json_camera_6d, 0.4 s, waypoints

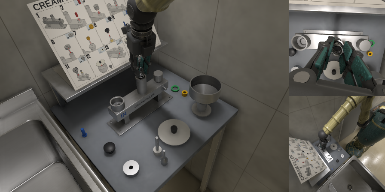R -15 -101 763, -4 62 78, 89 -34 32, 23. Camera 666, -7 -72 -69
{"arm": {"position": [-0.015, -0.101, 0.763], "rotation": [-0.460, -0.708, 0.535, 0.887, -0.337, 0.316], "gripper": 0.023}}

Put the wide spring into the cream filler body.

{"arm": {"position": [-0.015, -0.097, 0.767], "rotation": [-0.460, -0.709, 0.535, 0.887, -0.337, 0.316], "gripper": 0.018}}
